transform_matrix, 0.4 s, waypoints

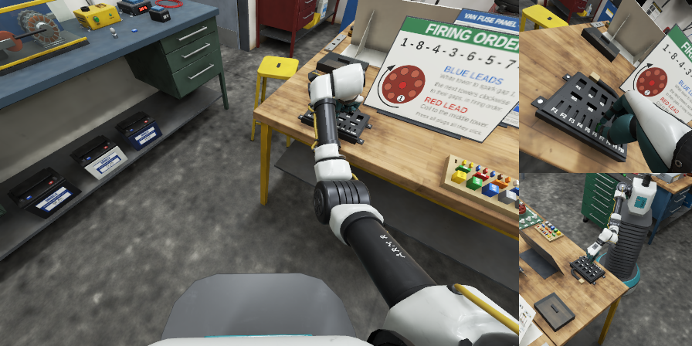R 689 -289 63, 4 -3 -100, 81 -58 5, 0, tips 15 38 125, 16 55 126, 6 43 74, -10 40 66, -22 39 60. Base. Camera 103 -4 530, 59 -1 -81, -1 -100 0
matrix: 0.579 0.814 0.042 0.689 0.815 -0.578 -0.032 -0.289 -0.002 0.052 -0.999 0.063; gripper: 0.000; thumb: 0.015 0.038 0.125; index: 0.016 0.055 0.126; middle: 0.006 0.043 0.074; ring: -0.010 0.040 0.066; little: -0.022 0.039 0.060
base: 0.000 0.000 0.000

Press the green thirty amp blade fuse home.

matrix: 0.579 0.814 0.041 0.688 0.815 -0.578 -0.032 -0.290 -0.002 0.052 -0.999 0.050; thumb: 0.015 0.037 0.125; little: -0.021 0.039 0.059
